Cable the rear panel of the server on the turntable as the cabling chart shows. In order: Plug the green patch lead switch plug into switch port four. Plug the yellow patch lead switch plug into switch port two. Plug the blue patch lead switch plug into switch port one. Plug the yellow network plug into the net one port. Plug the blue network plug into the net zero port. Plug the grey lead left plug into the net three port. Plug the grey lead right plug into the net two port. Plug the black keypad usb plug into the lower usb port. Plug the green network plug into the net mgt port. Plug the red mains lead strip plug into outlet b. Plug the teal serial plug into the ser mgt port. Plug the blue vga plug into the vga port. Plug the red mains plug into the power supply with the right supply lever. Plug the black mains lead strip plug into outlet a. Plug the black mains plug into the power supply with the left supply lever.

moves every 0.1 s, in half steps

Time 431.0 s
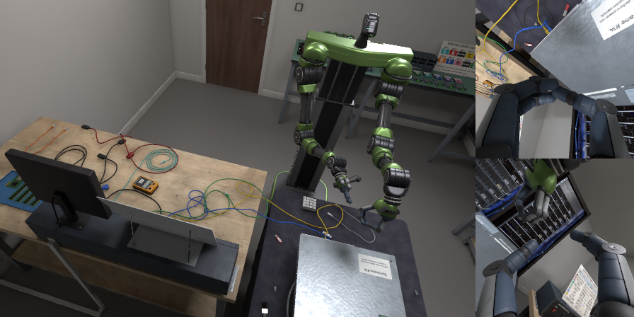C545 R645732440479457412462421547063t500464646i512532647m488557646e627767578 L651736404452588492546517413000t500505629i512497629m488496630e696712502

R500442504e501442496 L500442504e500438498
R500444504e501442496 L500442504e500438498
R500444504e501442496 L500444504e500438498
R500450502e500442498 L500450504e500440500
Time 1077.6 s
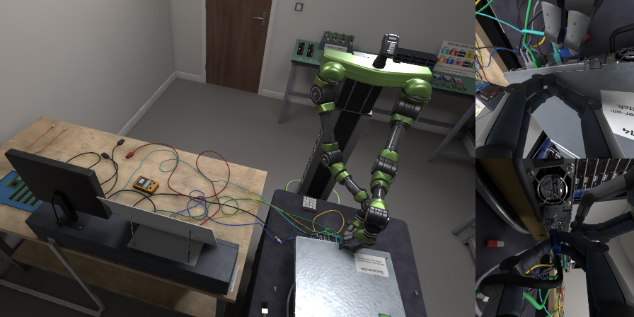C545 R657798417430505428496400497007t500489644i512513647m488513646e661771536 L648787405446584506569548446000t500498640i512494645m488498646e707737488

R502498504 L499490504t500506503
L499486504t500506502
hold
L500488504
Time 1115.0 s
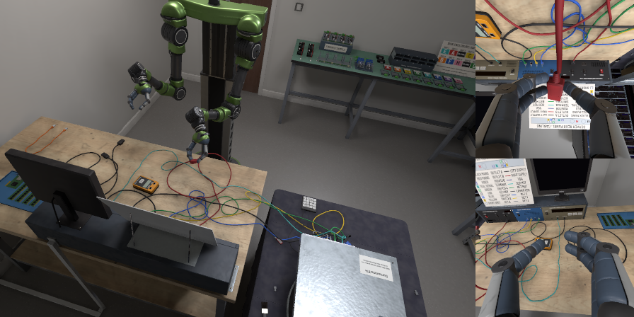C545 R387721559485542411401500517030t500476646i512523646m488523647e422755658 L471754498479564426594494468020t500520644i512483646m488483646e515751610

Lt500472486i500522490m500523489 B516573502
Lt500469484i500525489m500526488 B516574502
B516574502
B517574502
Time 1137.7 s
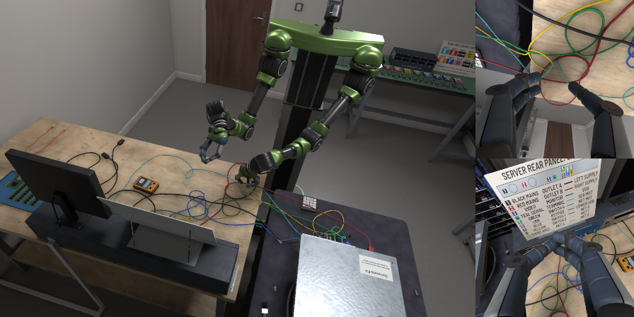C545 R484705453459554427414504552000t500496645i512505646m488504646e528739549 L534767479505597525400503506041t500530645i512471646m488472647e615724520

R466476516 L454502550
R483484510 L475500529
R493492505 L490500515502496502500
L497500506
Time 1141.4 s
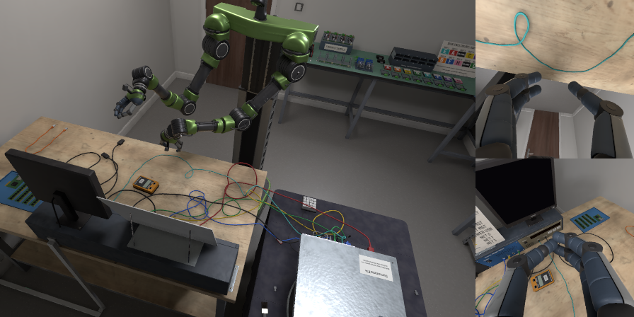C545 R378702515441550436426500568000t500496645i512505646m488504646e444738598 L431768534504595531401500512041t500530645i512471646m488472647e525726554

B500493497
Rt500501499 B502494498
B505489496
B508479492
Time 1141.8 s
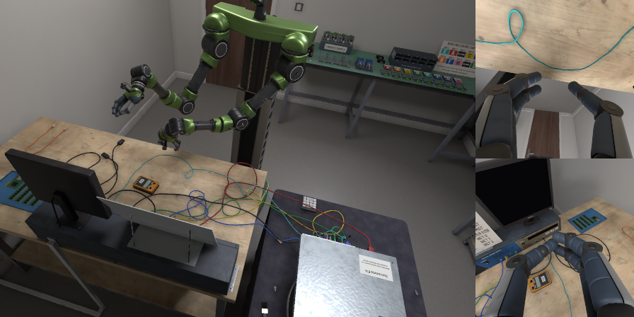C545 R375701516440550437427499568000t500496644i512505646m488504646e440738599 L428768536504595531401499513041t500530645i512471646m488472647e520726555

B511469489
B514461486
B516454483
B517449481
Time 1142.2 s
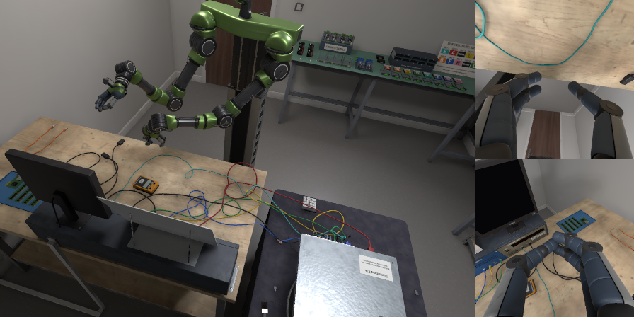C545 R349702527438550440430500572000t500496644i512505646m488504646e422738606 L404768544506595531402500518041t500530645i512471646m488472647e500725558

B519445480
B520443479
B520442479
B520442479
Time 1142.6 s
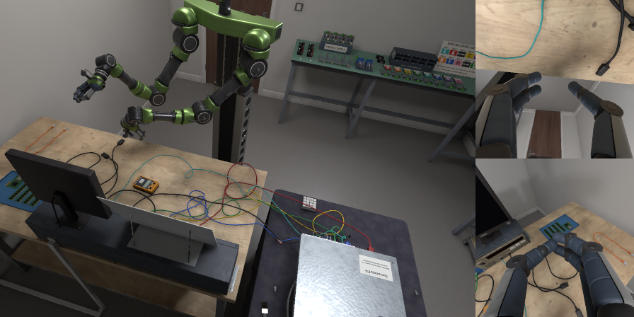C545 R318702542434550444435500576000t500496644i512505646m488504646e396738616 L373768556507595530403500524041t500530645i512471646m488472647e471725564

B520443479
B519447480
B517452482
B514458484
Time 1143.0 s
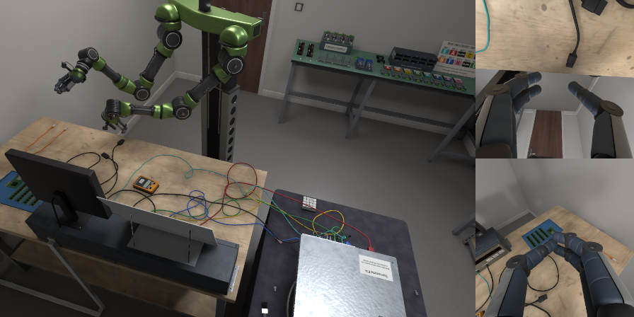C545 R289702558431550448439500580000t500496644i512505646m488504646e371738628 L345768568509595530404500530041t500530645i512471646m488472647e443726571

B512465487
B510473490
B507482494
B503492497
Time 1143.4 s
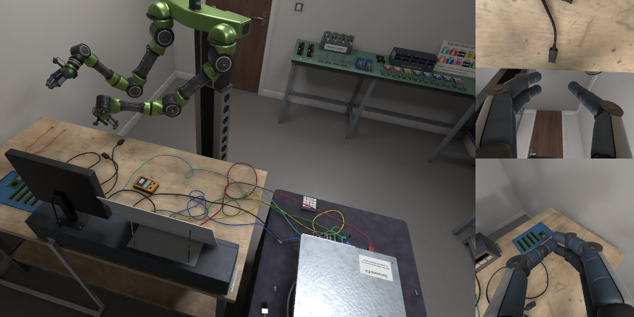C545 R277702566430550449441500581000t500496644i512505646m488504646e358738634 L333768575510595529405500532041t500530645i512471646m488472647e429726575

hold
hold
hold
hold
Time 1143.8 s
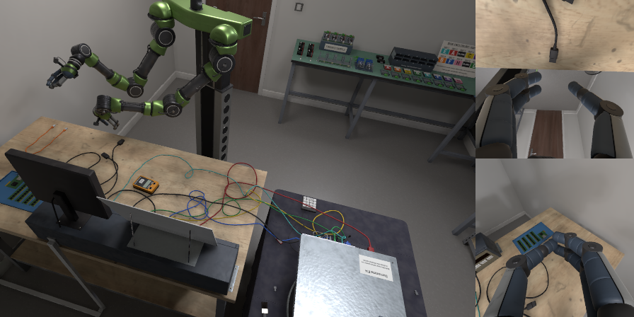C545 R279701566430550449442500581000t500496644i512505646m488504646e358738635 L335768574510595530405500532041t500530645i512471646m488472647e428726575

hold
Rt500502500
hold
hold
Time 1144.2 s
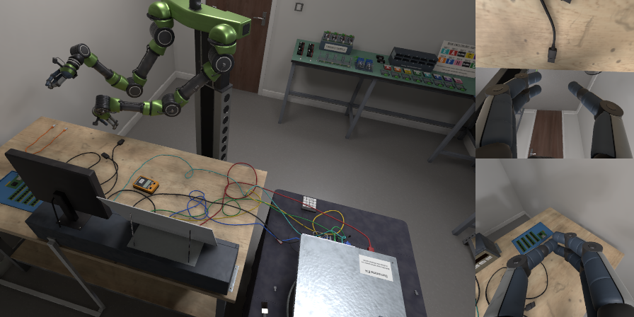C545 R277702566430550449442500581000t500496645i512505646m488504646e358738635 L333768575510595529405500532041t500530645i512471646m488472647e428725575

Rt500502499
hold
hold
hold
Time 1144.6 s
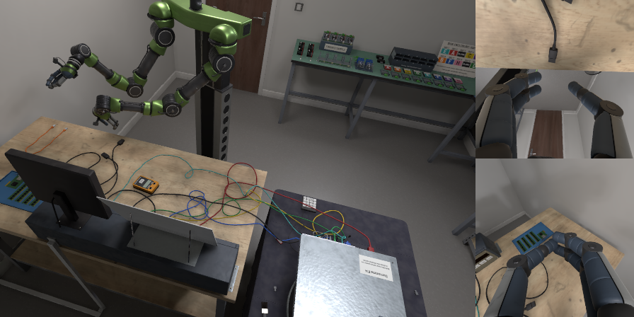C545 R278702566430550449442500581000t500496645i512505646m488504646e358738635 L334768574510595530405500532041t500530645i512471646m488472647e428726575

R502500502 L502500502
R504508500e500510498 L504510500e498508498
R506524499e500526498 L504526500e498524498
R506544499e500544500 L504544500e498540498
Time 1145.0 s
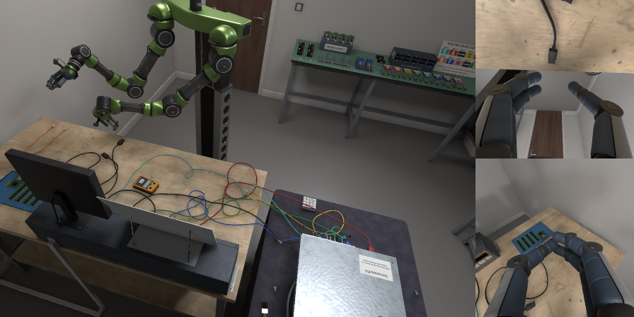C545 R278704566430550450442500581000t500496645i512505646m488504646e358740635 L334771574510595529405500532041t500530645i512471646m488472647e428727575

R504560500e504556501 L504560500e498550498
R502564500e504560501 L502564500e498554498
R502562502e502560502 L502562502e498556498
R504560501t500501499e500560500 L504560501e498556498
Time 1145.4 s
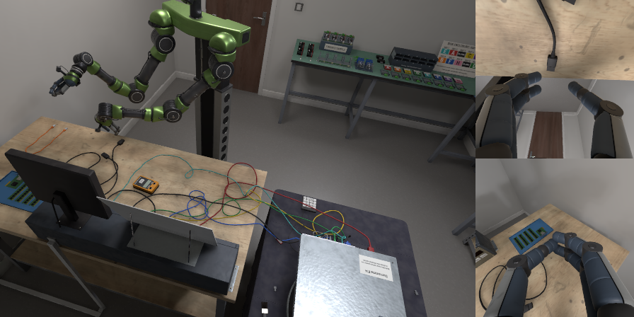C545 R277714566430550449442500581000t500496645i512505646m488504646e359749635 L334781574510595530405500532041t500530645i512471646m488472647e428735575

R504556501e500558500 L504556501e498556498
R504554501e498556498 L504554501e498554498
R504546501e494552497 L504546500e496552499
R504530500e491540495 L504532500e496542499
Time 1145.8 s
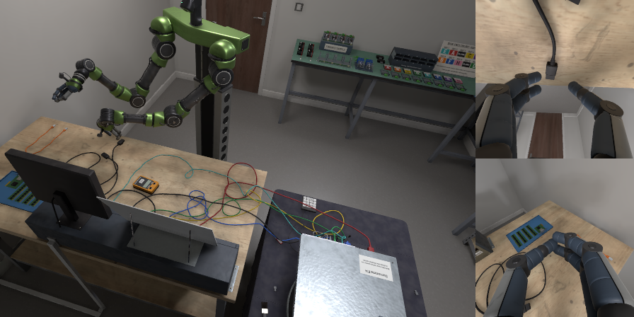C545 R278723566430550449442500581000t500496644i512505646m488504646e359758635 L334789575510595529405500532041t500530645i512471646m488472647e428745575

hold
hold
R504500501
hold
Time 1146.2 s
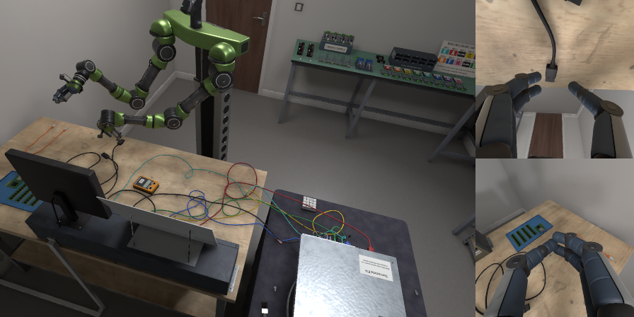C545 R278724566430550449442500581000t500496644i512505646m488504646e358761635 L334790574510595529405500532041t500530645i512471646m488472647e428748575

hold
hold
R502498500 L507516507500504500500
L514536514500508500500
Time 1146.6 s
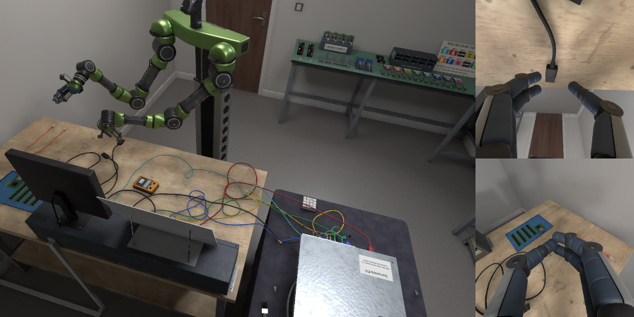C545 R278724566430550449442500581000t500496644i512505646m488504646e358761635 L334792575510595529406500533041t500530645i512471646m488472647e428748575

L521554522500512500500
L521560522500512500500
L516554516500510500500
L511544509
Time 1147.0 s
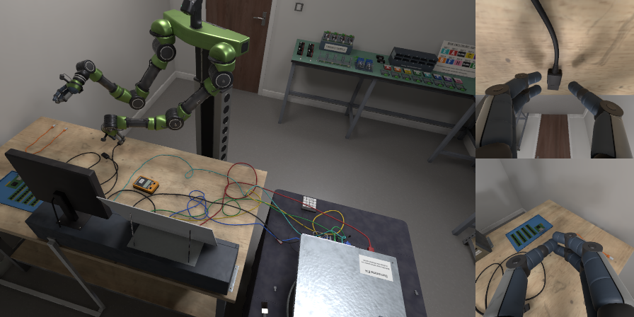C545 R278724566430550450442500581000t500496644i512505646m488504646e358761635 L337801578512595529408500539041t500530645i512471646m488472647e430750577

L506532503
L504526501
L504518501
L504514501
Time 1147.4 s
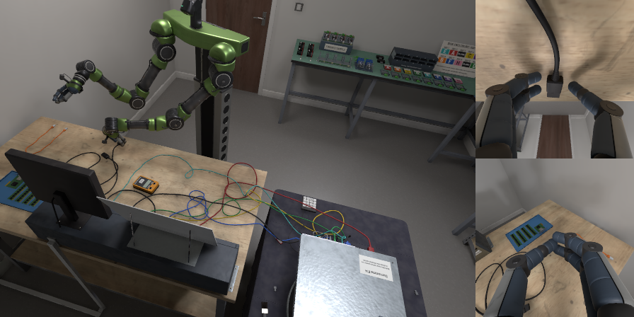C545 R278724566430550450442500581000t500496644i512505646m488504646e358761635 L337805578513595529408500539041t500530645i512471646m488472647e430751577

Rt500502500
hold
L502500500
Rt500502499 Li500499501
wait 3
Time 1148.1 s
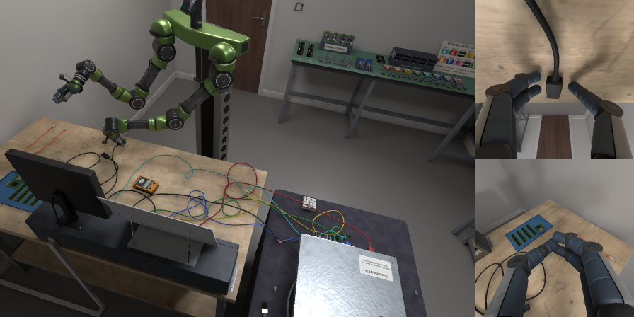C545 R278724566430550449442500581000t500496645i512505646m488504646e358761635 L337805578513595529408500539041t500530645i512471647m488472647e430750577

Lt500496500i500504500m500504500
Li500505500m500505500
Lt500496500m500505500
Lt500496500i500505500m500505500
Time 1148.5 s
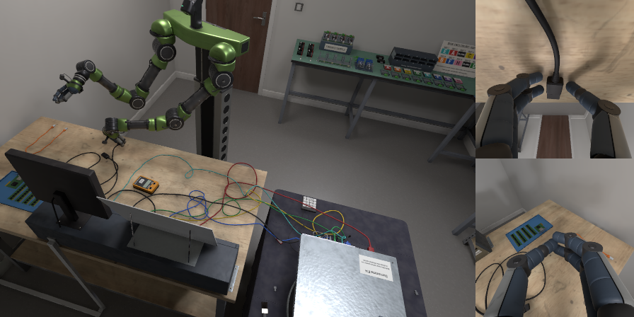C545 R278724566430550449442500581000t500496645i512505646m488504646e358761635 L337805578513595528408501539034t500526645i512474647m488476647e430750577

Lt500496500i500505500m500505500
Lt500496500i500505500m500505500
Lt500496500i500505500m500505500
Lt500496500i500505500m500505500
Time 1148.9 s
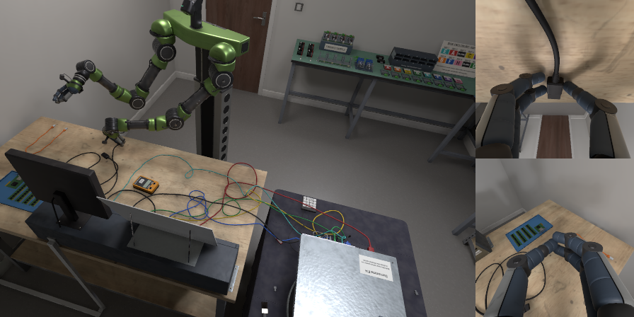C545 R278724566430550449442500581000t500496645i512505646m488504646e358761635 L337805578513595528408501539025t500522645i512477647m488481647e430750577

Rt500501499 Lt500501500i500505500m500501500
Li500505500
Li500505500m500500499
Li500505500
Li500501500m500501500
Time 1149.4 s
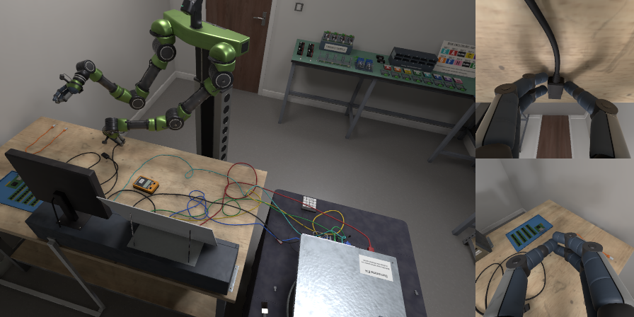C545 R278724566430550449442500581000t500496644i512505646m488504646e358761635 L337805578513595528408500539025t500523645i512481647m488481647e430750577

Lt500487496i500509497m500511497
Lt500475489i500519492m500520492
Lt500468483i500526488m500526488
hold
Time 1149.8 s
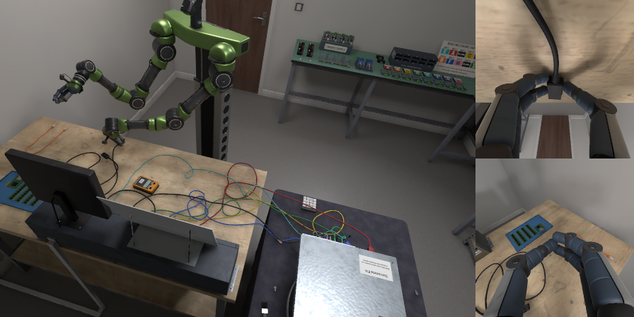C545 R278724566430550450442500581000t500496644i512505646m488504646e358761635 L337806578513595528408500539019t500519644i512482646m488483646e430750577

Lt500471485i500526488m500527488
Lm500527487
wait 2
L504454500500500502500
L501412494495504505500
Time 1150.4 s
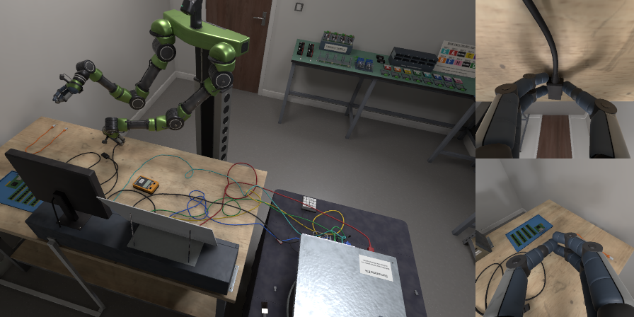C545 R278724566430550450442500581000t500496644i512505646m488504646e358761635 L337803578512595528408500539019t500519644i512482646m488483646e430751577

L498394470473516513500t500473487i500525489m500525488
L499408442450532522500t500479491i500520492m500521491
L500438419431546525500t500476489i500523490m500523490
L499460407420554524500t500473487i500525489m500526488
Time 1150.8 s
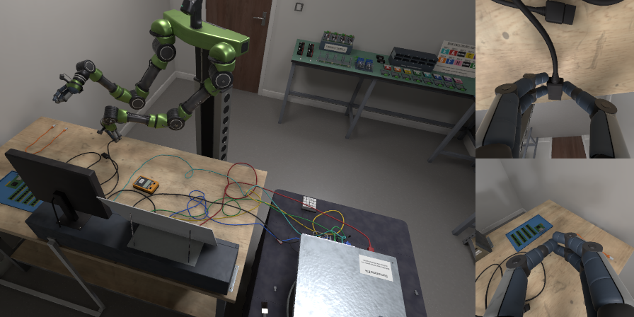C545 R278724566430550449442500581000t500496644i512505646m488504646e358761635 L336790568504600501416502554019t500519644i512482646m488483646e431752578

L498474405416558518500t500471485i500527487m500527487
L499478407413562513500
Rt500502500 L499474413412564507500t500472486
L498470422414566503500
